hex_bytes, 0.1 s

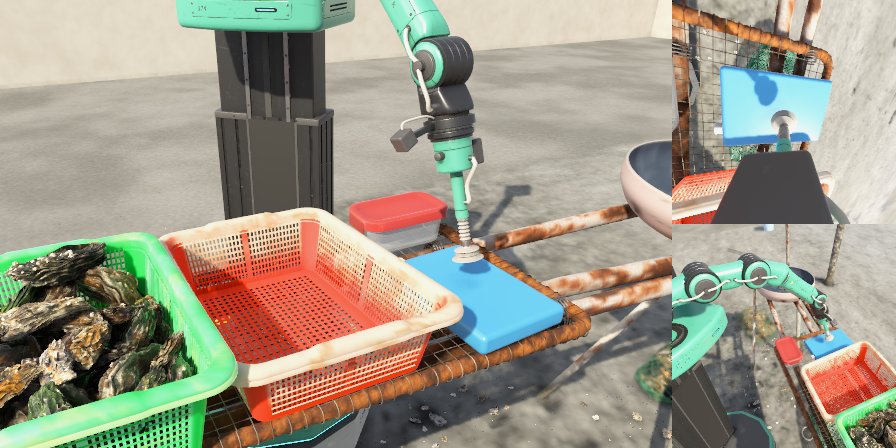R 188 378 694, 17 96 -23, 64 -29 -71, 40. Camera 449, 0 42 91, 100 0 0

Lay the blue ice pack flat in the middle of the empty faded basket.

80480080B800800800000
